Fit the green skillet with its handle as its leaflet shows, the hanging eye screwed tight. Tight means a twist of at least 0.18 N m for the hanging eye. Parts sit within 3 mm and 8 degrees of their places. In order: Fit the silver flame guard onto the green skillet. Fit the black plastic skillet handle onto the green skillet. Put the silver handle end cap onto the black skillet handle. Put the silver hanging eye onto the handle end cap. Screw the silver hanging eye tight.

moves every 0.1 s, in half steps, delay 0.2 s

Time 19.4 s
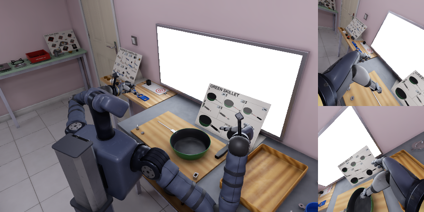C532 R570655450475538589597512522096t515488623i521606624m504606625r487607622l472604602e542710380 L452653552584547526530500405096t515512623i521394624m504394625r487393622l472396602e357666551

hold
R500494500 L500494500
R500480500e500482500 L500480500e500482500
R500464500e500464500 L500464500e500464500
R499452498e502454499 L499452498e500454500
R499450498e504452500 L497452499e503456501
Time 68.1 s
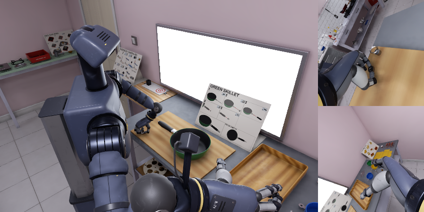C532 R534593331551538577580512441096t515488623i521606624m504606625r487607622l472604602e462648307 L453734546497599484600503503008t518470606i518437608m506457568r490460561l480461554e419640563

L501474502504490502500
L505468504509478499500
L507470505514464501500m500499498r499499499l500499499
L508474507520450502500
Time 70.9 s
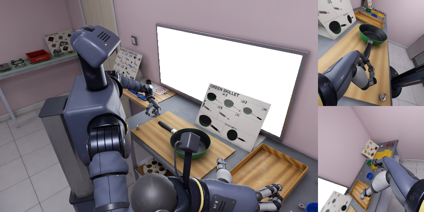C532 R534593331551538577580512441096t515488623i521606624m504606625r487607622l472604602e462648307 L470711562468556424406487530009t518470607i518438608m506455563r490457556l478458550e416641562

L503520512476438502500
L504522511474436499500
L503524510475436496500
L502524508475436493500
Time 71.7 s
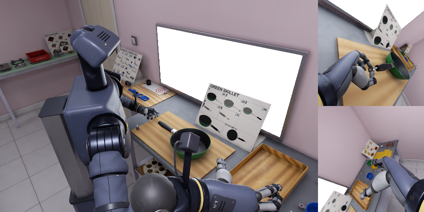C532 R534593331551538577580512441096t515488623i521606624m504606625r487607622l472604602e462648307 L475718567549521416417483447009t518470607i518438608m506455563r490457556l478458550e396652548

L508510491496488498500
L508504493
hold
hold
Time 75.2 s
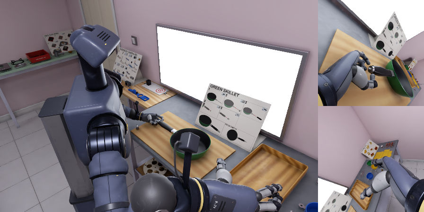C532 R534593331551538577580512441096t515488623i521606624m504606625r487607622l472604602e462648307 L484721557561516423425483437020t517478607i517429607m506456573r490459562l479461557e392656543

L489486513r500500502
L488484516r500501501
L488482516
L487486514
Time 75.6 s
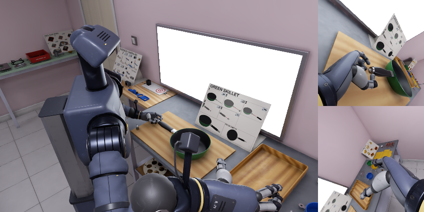C532 R534593331551538577580512441096t515488623i521606624m504606625r487607622l472604602e462648307 L482718560561516423425483437020t517478607i517429607m506456574r490459565l478461559e391654544

L492490509
L495494507
hold
hold
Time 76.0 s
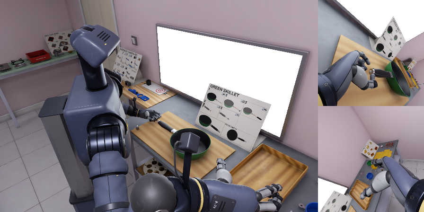C532 R534593331551538577580512441096t515488623i521606624m504606625r487607622l472604602e462648307 L480716562561516423425483437020t517478607i517429607m506456574r490460566l478461559e390652545

hold
Li500499502
Lt501505508i498492511
Lt503517516i498480517
Lt500529516i499473514
Lt500528508i500479506
Lt497519501i501488500
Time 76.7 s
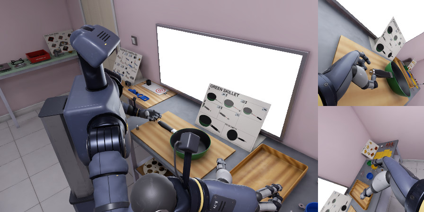C532 R534593331551538577580512441096t515488623i521606624m504606625r487607622l472604602e462648307 L480716562561516423425483437031t518483615i515419619m506456574r490460566l478461559e390652545

Li501494498
Lt498503499
hold
L497498499501496502500t499492501i499508500
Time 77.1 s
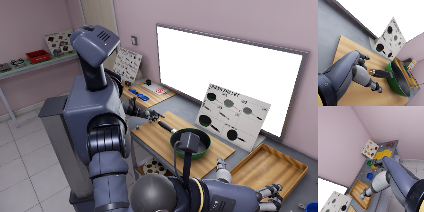C532 R534593331551538577580512441096t515488623i521606624m504606625r487607622l472604602e462648307 L480716562561516423425483437070t516512623i515397625m506456574r490460566l478461559e390652545

L495492499506492506500t499483501i499512500
L488486495511482512500
L481478495517470518500t500487500i500511500
L473476493519458526500t500487500i500513500
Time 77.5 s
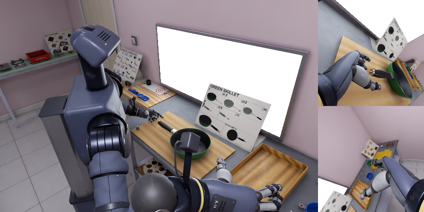C532 R534593331551538577580512441096t515488623i521606624m504606625r487607622l472604602e462648307 L479714562566522428430482431050t515498624i515409625m506456574r490460566l478461559e385648544

L470478492522452531500t500485500i500513500
L469484490521448536500t500487500i500512500
L472490491517446538500t500491500i500505500
L473494493514446540500t500499500i500505500e464504442
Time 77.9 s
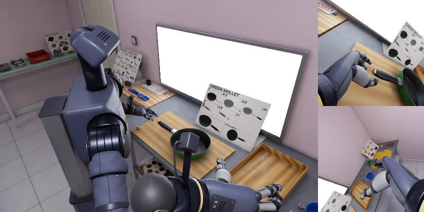C532 R534593331551538577580512441096t515488623i521606624m504606625r487607622l472604602e462648307 L473711562577548458462482409028t515482624i515424625m506456574r490460566l478461559e368640532

L474496494511446542500t500499500e484514461
L475496496506446543500t501499500i501504500e502534467
L476496495502448543500t501487497i502514497m500500498r500500498l501500498e520558470
L478498494497448543500t500496499i500504499m500501500r500500501l501500500e536566491
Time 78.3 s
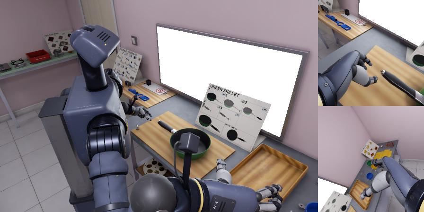C532 R534593331551538577580512441096t515488623i521606624m504606625r487607622l472604602e462648307 L467710562568573493506485401022t515479624i515428625m506456574r490460566l478461559e363643521

L479496496493448543500t501488498i501511498m500500498r500500499l500499499e555566515
L480496498487446542500t500505502i499493502m500500501r500500501l500500501e570566529
L481498499485446541500r500500501e582566534
L484500500483452538500e579552540
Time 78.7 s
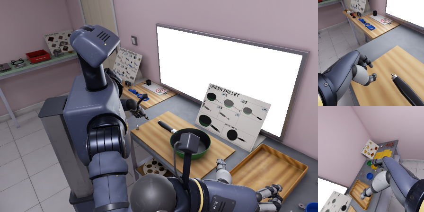C532 R534593331551538577580512441096t515488623i521606624m504606625r487607622l472604602e462648307 L460710561541590511547489413008t516470623i516437624m506457573r490460565l479461559e373656522

L488500503484462528500m500500501e566532538
L489500504485470522500e552522530
L490502503483472519500e543478570
L490502503481468520500e542418626
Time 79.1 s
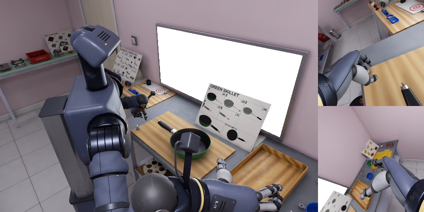C532 R534593331551538577580512441096t515488623i521606624m504606625r487607622l472604602e462648307 L456710561517598508573493432019t515477625i515430626m506457574r490460566l479461559e386665528

L483500507478464522500e548394632
L479500508476460523500e549412597
L476502507469454522500e542438561
L475504505464448521500e535458540
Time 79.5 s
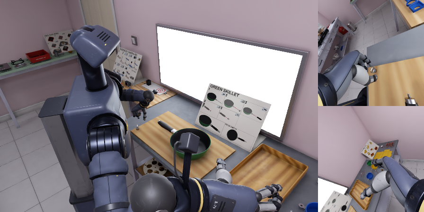C532 R534593331551538577580512441096t515488623i521606624m504606625r487607622l472604602e462648307 L452710561502600496589496454019t515477625i515430626m506457574r490460566l479461559e396647552

L475508505464450518500e525476523
L478514506469458514500e516490512
L483522503475470510500e515492510
L488526500484480505500e513490511
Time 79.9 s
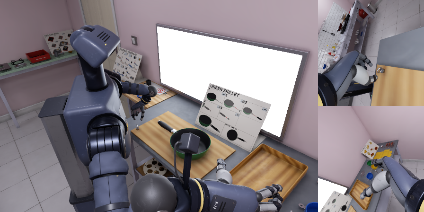C532 R534593331551538577580512441096t515488623i521606624m504606625r487607622l472604602e462648307 L446712561495595470599502488019t515477625i515430626m506457574r490460566l479461559e401641557

L495522499494490501500e509490508
L499516498e508492507
L500508500500500500500
L500502500
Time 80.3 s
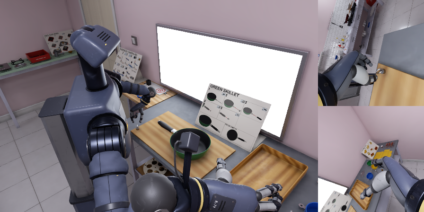C532 R534593331551538577580512441096t515488623i521606624m504606625r487607622l472604602e462648307 L445717561496593463600503497019t515477625i515430626m506457574r490460566l479461559e403640559

hold
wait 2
L499506498
L498516497e507496505
L500528496e514494508
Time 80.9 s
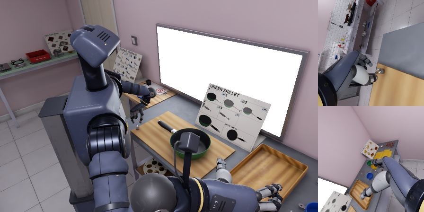C532 R534593331551538577580512441096t515488623i521606624m504606625r487607622l472604602e462648307 L445717561496593463600503497019t515477625i515430626m506457574r490460566l479461559e404640559

L500536496e517498506
L500538496e518504503
L500534496e512512497
L499524498
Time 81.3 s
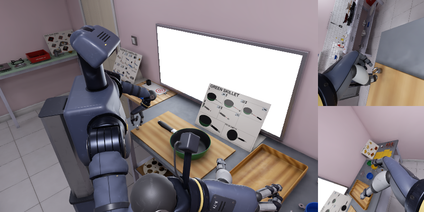C532 R534593331551538577580512441096t515488623i521606624m504606625r487607622l472604602e462648307 L445724560496593463600504497019t515477625i515430626m506457574r490460566l479461559e407640560

L499514498
L499506498
L500502500
hold
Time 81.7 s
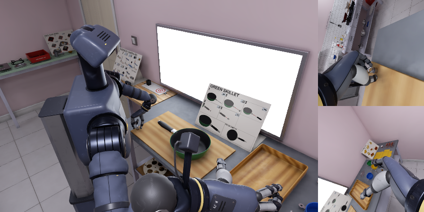C532 R534593331551538577580512441096t515488623i521606624m504606625r487607622l472604602e462648307 L444728559496593463600504497019t515477625i515430626m506457574r490460566l479461559e408642559

hold
Lt500493500i500506500
hold
Lt500493500i500506500
Lt500494500i500506500
Lt499494500i500506500
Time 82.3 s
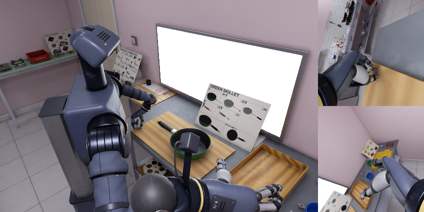C532 R534593331551538577580512441096t515488623i521606624m504606625r487607622l472604602e462648307 L444728559496593463600503497011t515471625i515434626m506457574r490460566l479461559e408642559

Lt500500499i501507499
Lt501495498i501506498r500500499
Lt501490497i501509497m500500497r500500497l500499498
Lt501486496i501509497l501500497
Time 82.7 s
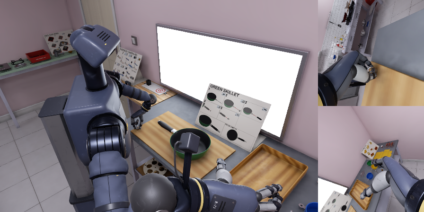C532 R534593331551538577580512441096t515488623i521606624m504606625r487607622l472604602e462648307 L444728559496593463600503497008t515469625i515437626m506457574r490460566l479461559e408642559

Lm500500497r500500497l501500497
Li502510497m500500497r500500497l501499498
Lt501489497m500500497r500500497l501500498
Lm500500497r500500497l500500498
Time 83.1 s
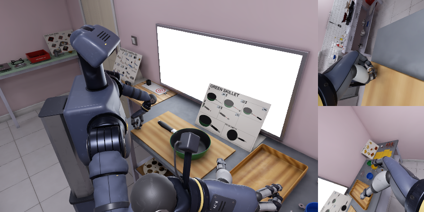C532 R534593331551538577580512441096t515488623i521606624m504606625r487607622l472604602e462648307 L444728559496593463600503497007t515468624i515438626m506456571r490460563l479461556e408642559

Lt501491498i501509497m500500497r500500497l500500498
Lt500494498i500506498m500500497l500500498
L500496500t500494499i500505499r499499499l500499499
L500492500t501494499r499498500
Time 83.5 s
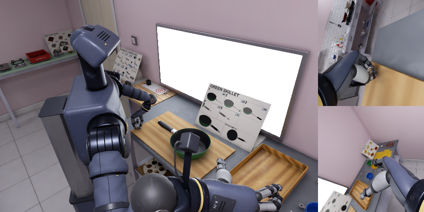C532 R534593331551538577580512441096t515488623i521606624m504606625r487607622l472604602e462648307 L444728559496593463600503497007t515469625i516438626m507456567r490460559l479460554e408642559

L503484501501502497500m500500501l500499501
L504474502502506492500i501506498r500499501l500500501
L507470505502514480500
L516472507503522468500
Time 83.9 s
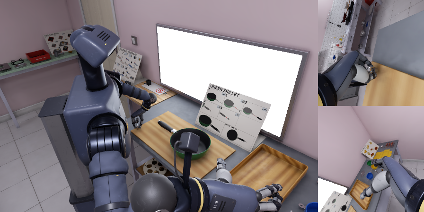C532 R534593331551538577580512441096t515488623i521606624m504606625r487607622l472604602e462648307 L445725560498593464600501495007t516469625i515437626m507456567r490458559l478459554e407638561

L524476509501530458500t500494498e456456500
L529482511498536448500e426504468
L530488515498540444500e409548439
L528490521495540443500t500493498i501507498e416564426
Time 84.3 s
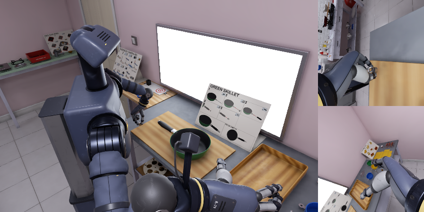C532 R534593331551538577580512441096t515488623i521606624m504606625r487607622l472604602e462648307 L450720561514592463595476478007t516469625i515437626m507456567r490458560l478460554e401630562

L528494521490538443500t500492498i501508498m500500499r500500499e438550436
L530498520486538443500i501509498l501500499
L534500519482540445500t501490497i502510497m500499498r500499498l500499498
L535502521478540446500i502511497m500499497r500499498
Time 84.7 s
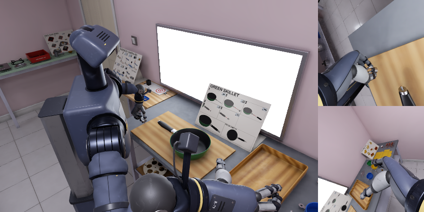C532 R534593331551538577580512441096t515488623i521606624m504606625r487607622l472604602e462648307 L458718565541575448562435455007t515468624i515438626m507456566r490459559l478460554e383641547

L535504521473540449500t501489497r500499498l500499498
L535508521469540451500m500500498r500499498
L539508519467540454500
L539510515467538459500i500503499
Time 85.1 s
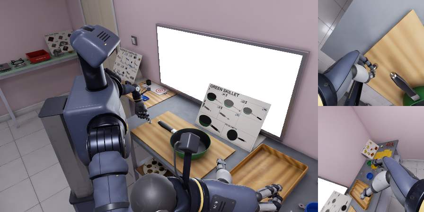C532 R534593331551538577580512441096t515488623i521606624m504606625r487607622l472604602e462648307 L465717568546549426524413457000t516461622i517445624m507455564r490458557l478458552e385646545

L536510510472532468500
L531510501480522477500t500497500
L517506497489512488500
Lt499502502i499493502m499501511r500503510l501503508
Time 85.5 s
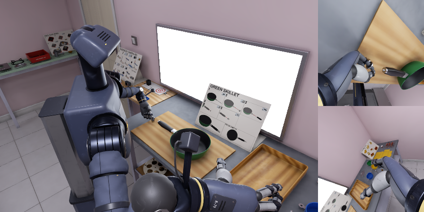C532 R534593331551538577580512441096t515488623i521606624m504606625r487607622l472604602e462648307 L473719570533516407487403479000t516459622i517447623m507455563r490457556l478458551e408656550

Lt499501502
Lt499500502
Lt500497501
Lt500499499i500502499
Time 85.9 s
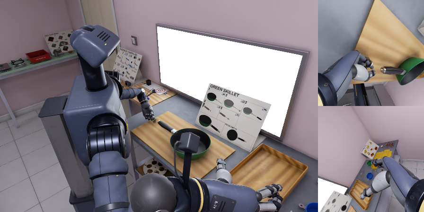C532 R534593331551538577580512441096t515488623i521606624m504606625r487607622l472604602e462648307 L473719570531514406485403481000t515460624i516440625m506457573r490460566l479461559e410657551

Lt501495497i501507498m500500499r500500498l500499499
Lt500498499i500502500m501500500r500499500l500499500
Lt500494499i500504499m500500499r500500499l500500499
Lt500492498i501506498m500500497r500500497l500500497
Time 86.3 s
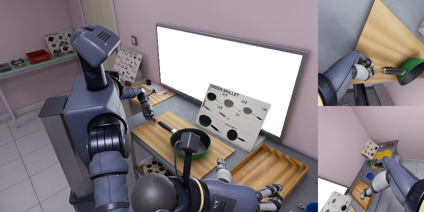C532 R534593331551538577580512441096t515488623i521606624m504606625r487607622l472604602e462648307 L473719570531514406485403480000t516456623i516443624m506456574r490460565l479461559e410657551

Lr500500497l501500497
Lt500498499i500502499m500500497r500500497
Lt500499500i500501500m500500497r500500497l501499498
Lm500500497l500499498
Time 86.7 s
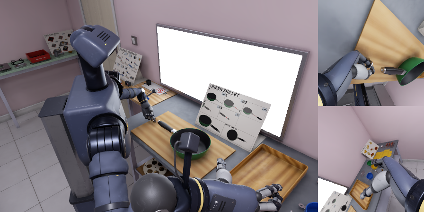C532 R534593331551538577580512441096t515488623i521606624m504606625r487607622l472604602e462648307 L473719570531514406485403480000t515454623i516443624m506456571r490460562l479461556e410657551

Lt500499500m500500497r500499498
Lm500500499
Lt500501500i500501500m500501506r500500506l500501505
Lt500499499i500503499m500501504r500500504l500501504
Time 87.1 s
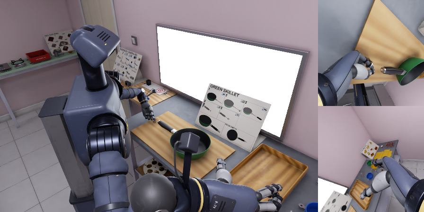C532 R534593331551538577580512441096t515488623i521606624m504606625r487607622l472604602e462648307 L473719570531514406485403480000t515455624i516442625m506456568r490459560l479460554e410657551

Lt501497499i501505499m500500502r500500502l500500502
Lt501492497i501508497m500500497r500500497l500500498
Lm500500497
Lt500499500i500502500m500500497r499500497l501499498
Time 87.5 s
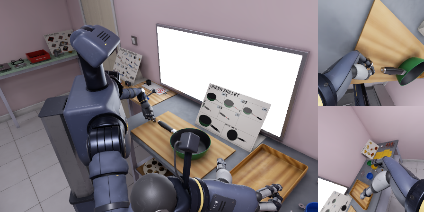C532 R534593331551538577580512441096t515488623i521606624m504606625r487607622l472604602e462648307 L473719570531514406485403480000t515455623i516443625m506457571r490459563l479460557e410657551

Li500501500m500500497r499499498l500499498
Lm500499498
Lt500498499
Li500503499m500500501
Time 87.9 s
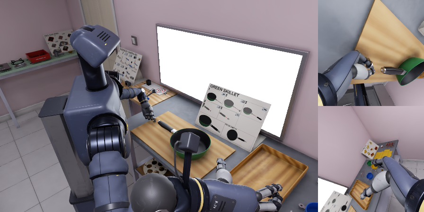C532 R534593331551538577580512441096t515488623i521606624m504606625r487607622l472604602e462648307 L473719570531514406485403480000t515455624i516443625m506456568r490459560l479459555e410657551

Ll501500500
hold
Ll501500501
hold
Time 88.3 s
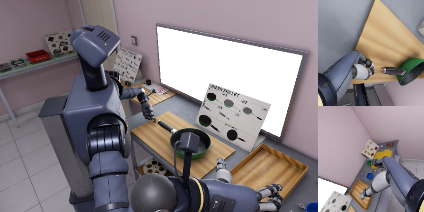C532 R534593331551538577580512441096t515488623i521606624m504606625r487607622l472604602e462648307 L473719570531514406485403480000t515455623i516443625m506456568r490459560l479459554e410657551

Lr500500501
hold
hold
hold
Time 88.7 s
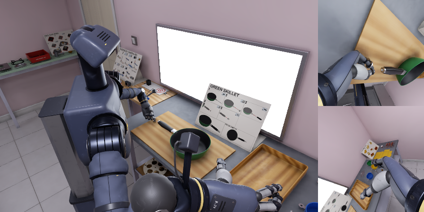C532 R534593331551538577580512441096t515488623i521606624m504606625r487607622l472604602e462648307 L473719570531514406485403480000t515455623i516443625m506456568r490459561l479459555e410657551

hold
hold
L499500498500496500500
L496500498500490500500
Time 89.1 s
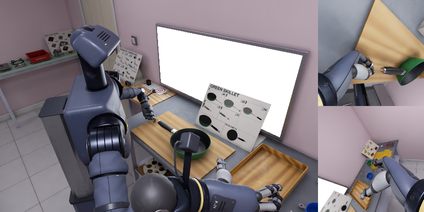C532 R534593331551538577580512441096t515488623i521606624m504606625r487607622l472604602e462648307 L473719570531514406485403480000t515455623i516443625m506456568r490459561l479459555e410657551

L494502494500484500500
L493504492500478500500
L491506492499474498500
L491506492499472498500
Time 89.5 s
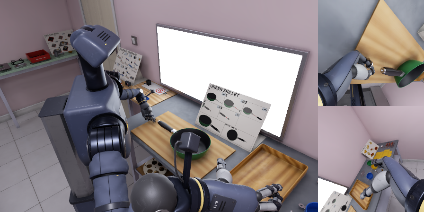C532 R534593331551538577580512441096t515488623i521606624m504606625r487607622l472604602e462648307 L473719569542514410488403479000t515455623i516443625m506456568r490459561l479459555e404658548

L492506491500474500500
L493506492500476500500
L495506496500484500500
L497506499500490500500
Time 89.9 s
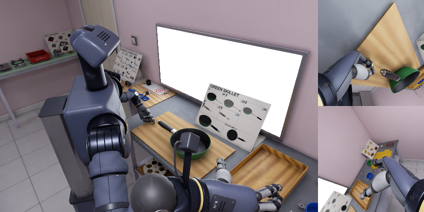C532 R534593331551538577580512441096t515488623i521606624m504606625r487607622l472604602e462648307 L472721567558514420492403477000t515455623i516443625m506456568r490459561l479459555e395659541

L499506498
L500506500
L500506500
hold
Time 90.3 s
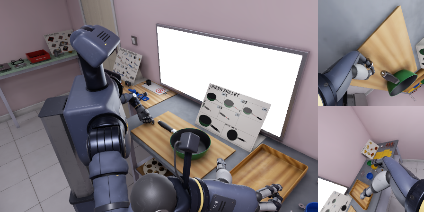C532 R534593331551538577580512441096t515488623i521606624m504606625r487607622l472604602e462648307 L471722567562514423493403477000t515455623i516443625m506456568r490459561l479459555e393660539

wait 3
Lt502502499
Lt502502500
Lt501503500
Lt500505501
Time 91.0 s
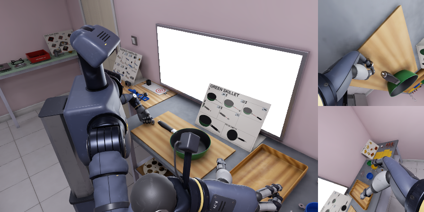C532 R534593331551538577580512441096t515488623i521606624m504606625r487607622l472604602e462648307 L471722567562514422493403477000t515456623i516444625m506456568r490459561l479459555e394660539

Lt499505501
Lt499505501
Lt499505501
Lt499505500
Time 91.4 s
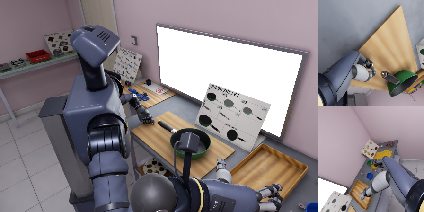C532 R534593331551538577580512441096t515488623i521606624m504606625r487607622l472604602e462648307 L471722567562514422493403477000t516461624i516445624m506456568r490459561l479459555e394660539

Lt500505500
Lt500505500
Lt499506500
Lt499506500
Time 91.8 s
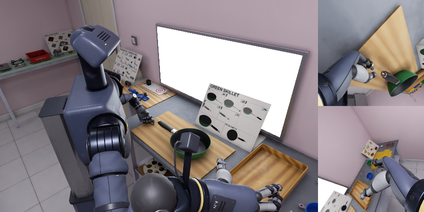C532 R534593331551538577580512441096t515488623i521606624m504606625r487607622l472604602e462648307 L471722567562514422493403477002t515468624i516445624m506456568r490459561l479459555e394660539

Lt499506500
Lt499509501
Lt498509501
Lt498509500
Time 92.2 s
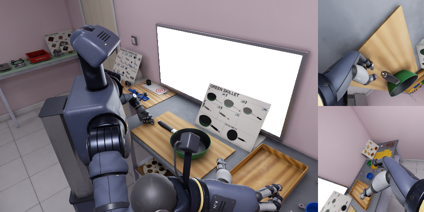C532 R534593331551538577580512441096t515488623i521606624m504606625r487607622l472604602e462648307 L471722567562514422493403477008t514474625i516445624m506456568r490459561l479459555e394660539

Lt498509500
Lt499509500
Lt499509500
Lt499509499
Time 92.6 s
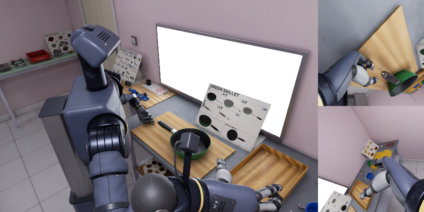C532 R534593331551538577580512441096t515488623i521606624m504606625r487607622l472604602e462648307 L471722567562514422493403477020t512486625i516445624m506456568r490459561l479459555e394660539

Lt499508499
hold
hold
L502500499505500501500
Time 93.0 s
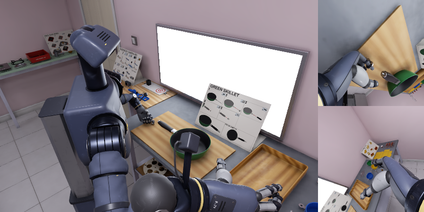C532 R534593331551538577580512441096t515488623i521606624m504606625r487607622l472604602e462648307 L471722567562514422493403477031t510496625i516445624m506456568r490459561l479459555e394660539

L502500499510500506500
L502500499517500509500
L502500499519500510500t500499500
L500502500522500510500
